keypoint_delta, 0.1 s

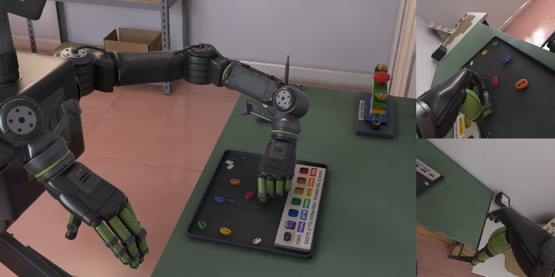R -152 578 657, 0 100 0, 94 0 -33, 96, tips 15 -12 123, 21 106 124, 4 106 125, -13 107 122, -28 104 102. L 138 788 1046, 0 100 -3, 34 3 94, 5, tips 18 -32 107, 18 -60 109, 6 -44 63, -10 -41 57, -22 -41 52. Base. Camera 789, 0 52 86, 100 0 0

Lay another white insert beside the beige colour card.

R500500500500500500500500500 L500499500498500495502501505t500496498i501505498m500500499r500499499l501500500 B500500500
